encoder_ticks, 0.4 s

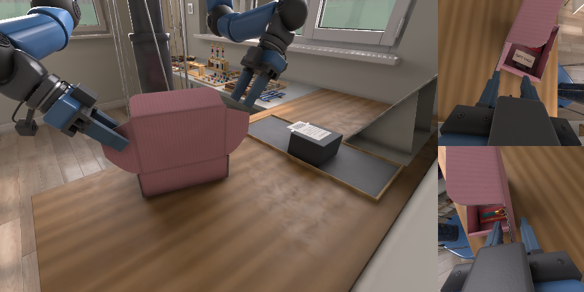R joints 7 23 63 41 -92 -98, 563 -125 938, -1 66 -75, 100 1 -1, 35. L joints 11 10 91 35 -98 -79, 519 169 975, 12 -56 -82, -97 -26 3, 40. Torso joints 820. Base. Camera 995 -58 1158, -80 28 -53, 33 95 0
2125,2307,2767,2516,1002,937,35,2169,2164,3082,2447,931,1146,40,820,0,0,2048

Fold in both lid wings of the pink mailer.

2137,2299,2816,2453,970,951,35,2189,2301,2889,2458,885,952,40,820,0,0,2048
